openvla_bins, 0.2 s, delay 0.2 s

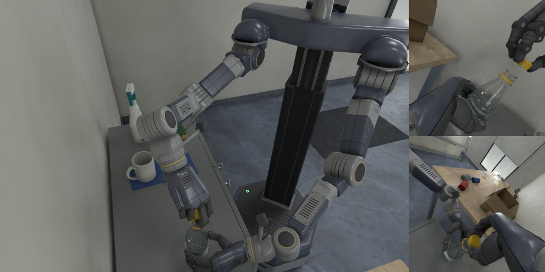R -20 185 658, 1 77 64, 60 51 -62, 26, tips 16 25 124, 24 65 126, 6 67 125, -10 42 59, -22 41 53. L -20 297 749, -77 -13 62, 58 -52 62, 55, tips 12 -10 124, 21 -80 126, 4 -81 126, -12 -81 122, -28 -75 109. Camera 811, -1 -77 -64

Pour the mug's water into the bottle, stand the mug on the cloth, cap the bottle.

129 133 133 128 128 128 29 127 128 128 128 128 128 128 128 128 128 128 128 128 128 128 128 128 128 128 128 128 106 128 128 128 128 128 128 128 128 128 128 128 128 128 128 128
